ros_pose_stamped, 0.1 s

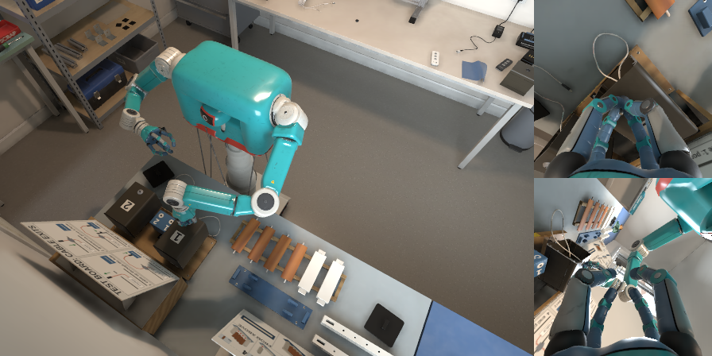R 291 -121 289, 10 99 -13, 18 11 98, 30, tips 0 -21 123, 22 0 123, 0 22 123, -21 0 123. L 466 91 185, -1 1 -100, 1 100 1, 2, tips 0 4 121, 7 0 123, 0 -11 123, -8 0 123. Base. Camera 773 596 1337, -46 -26 -85, -51 86 2
right_pose: {position: {x: 0.2909, y: -0.1213, z: 0.2887}, orientation: {x: -0.100, y: -0.744, z: -0.660, w: 0.024}}
right_gripper: {position: 0.0298}
right_thumb: {thumb_x: 0.0000, thumb_y: -0.0214, thumb_z: 0.1230}
right_index: {index_x: 0.0218, index_y: 0.0000, index_z: 0.1230}
right_middle: {middle_x: 0.0000, middle_y: 0.0218, middle_z: 0.1231}
right_ring: {ring_x: -0.0214, ring_y: 0.0000, ring_z: 0.1235}
left_pose: {position: {x: 0.4661, y: 0.0905, z: 0.1851}, orientation: {x: -0.006, y: -1.000, z: -0.004, w: 0.007}}
left_gripper: {position: 0.0023}
left_thumb: {thumb_x: 0.0000, thumb_y: 0.0045, thumb_z: 0.1213}
left_index: {index_x: 0.0072, index_y: 0.0000, index_z: 0.1229}
left_middle: {middle_x: 0.0000, middle_y: -0.0112, middle_z: 0.1231}
left_ring: {ring_x: -0.0076, ring_y: 0.0000, ring_z: 0.1229}
base: {forward: 0.0000, left: 0.0000, turn_left: 0.000}

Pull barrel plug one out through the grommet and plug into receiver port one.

right_pose: {position: {x: 0.2909, y: -0.1214, z: 0.2887}, orientation: {x: -0.100, y: -0.744, z: -0.660, w: 0.024}}
right_gripper: {position: 0.0297}
right_index: {index_x: 0.0219, index_y: 0.0000, index_z: 0.1230}
right_middle: {middle_x: 0.0000, middle_y: 0.0223, middle_z: 0.1232}
right_ring: {ring_x: -0.0212, ring_y: 0.0000, ring_z: 0.1235}
left_pose: {position: {x: 0.4664, y: 0.0902, z: 0.1846}, orientation: {x: -0.006, y: -1.000, z: -0.004, w: 0.007}}
left_gripper: {position: 0.0000}
left_thumb: {thumb_x: 0.0000, thumb_y: -0.0214, thumb_z: 0.0984}
left_index: {index_x: -0.0308, index_y: -0.0010, index_z: 0.0829}
left_middle: {middle_x: 0.0000, middle_y: 0.0298, middle_z: 0.0821}
left_ring: {ring_x: 0.0305, ring_y: -0.0010, ring_z: 0.0828}
